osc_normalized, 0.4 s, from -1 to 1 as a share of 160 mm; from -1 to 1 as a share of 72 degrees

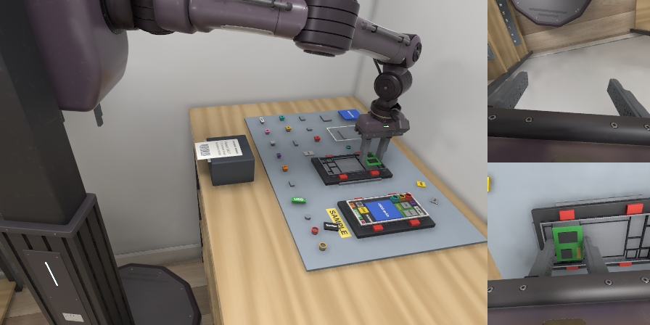R 194 -723 54, 0 0 -100, -28 96 0, 37. L 281 122 51, 0 0 -100, 0 100 0, 110. Base. Camera -590 -437 588, 80 6 -60, 9 -100 2

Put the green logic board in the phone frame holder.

[-0.002, -0.004, -0.033, 0.000, 0.000, 0.000, 0.36, 0.000, 0.000, 0.000, 0.000, 0.000, 0.000, -1.00, 0.000, 0.000, 0.000]
